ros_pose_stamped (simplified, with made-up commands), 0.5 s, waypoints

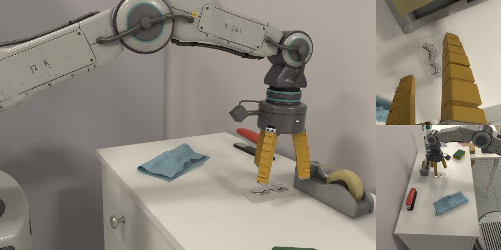R 588 -212 50, 0 0 -100, -24 -97 0, 82. Camera 83 -601 303, 57 78 -25, 81 -59 3
pose: {position: {x: 0.5876, y: -0.2124, z: 0.0495}, orientation: {x: -0.993, y: 0.121, z: 0.002, w: 0.000}}
gripper: {position: 0.0817}

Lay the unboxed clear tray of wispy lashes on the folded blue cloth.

pose: {position: {x: 0.5869, y: -0.2110, z: 0.0081}, orientation: {x: -0.993, y: 0.121, z: 0.002, w: 0.000}}
gripper: {position: 0.0812}
